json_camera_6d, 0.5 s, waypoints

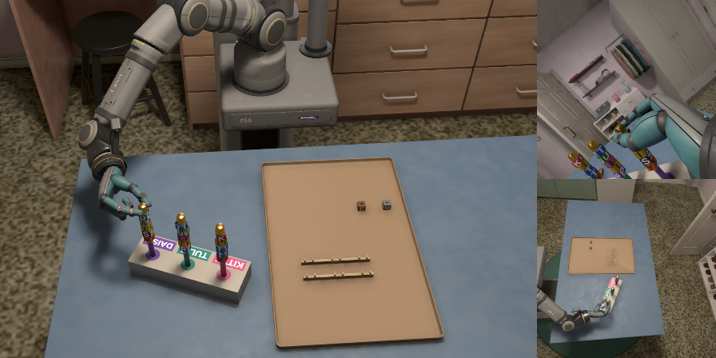R -227 51 1123, 87 39 -31, -50 62 -61, 3, tips 13 28 104, 13 51 105, 5 36 61. Base. Camera 1852, 0 -70 -71
{"arm": {"position": [-0.227, 0.051, 1.123], "rotation": [0.046, -0.679, -0.732, -0.496, 0.621, -0.607], "gripper": 0.003, "thumb": [0.013, 0.028, 0.104], "index": [0.013, 0.051, 0.105], "middle": [0.005, 0.036, 0.061]}, "base": [0.000, 0.000, 0.000]}

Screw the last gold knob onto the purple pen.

{"arm": {"position": [-0.222, 0.049, 1.124], "rotation": [0.009, -0.669, -0.743, -0.979, 0.147, -0.144], "gripper": 0.000, "thumb": [0.015, 0.035, 0.102], "index": [0.014, 0.043, 0.103], "middle": [0.006, 0.036, 0.055]}, "base": [0.000, 0.000, 0.000]}
